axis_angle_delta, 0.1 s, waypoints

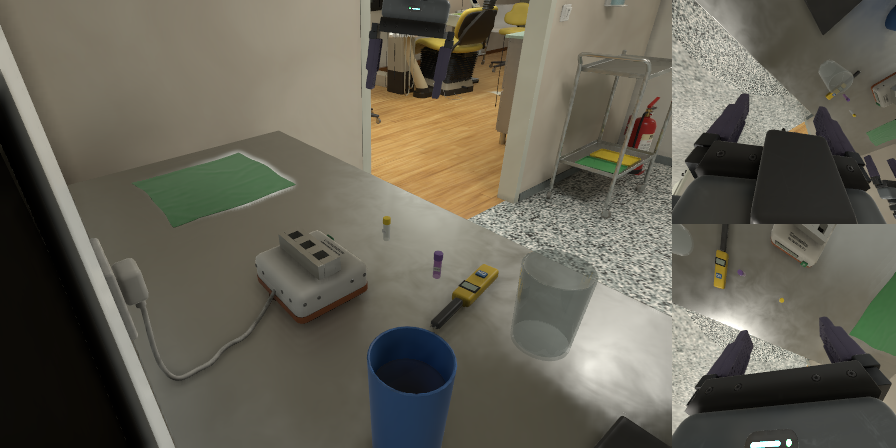R 394 -513 283, 18 -1 -98, 62 -78 12, 94. L 324 3 336, -2 -17 -99, 62 -78 12, 94. Base. Camera 875 -12 441, -48 -71 -51, -81 58 -5

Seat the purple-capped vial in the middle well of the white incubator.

right position: -0.1 -0.1 0.0; rotation: -0.63 0.77 -0.12 0.2
left position: -0.1 -0.1 0.0; rotation: -0.70 0.70 -0.16 0.1
base: 1.4 1.4 0.0
